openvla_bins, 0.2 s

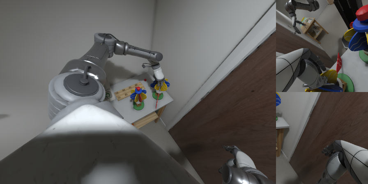R 437 341 472, 0 59 81, 69 -59 43, 104, tips 9 -10 133, 25 112 135, 7 113 135, -11 113 131. L 174 -78 809, 17 43 88, -40 -79 46, 15, tips 16 -35 134, 24 -67 135, 6 -65 134, -11 -43 71. Base. Head 43 54. Camera 1603, 0 -59 -81

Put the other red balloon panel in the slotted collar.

128 128 128 128 128 128 255 128 128 128 128 128 128 128 128 128 128 128 128 123 115 99 128 132 128 47 128 128 128 128 129 128 128 128 128 128 128 128 128 128 128 128 128
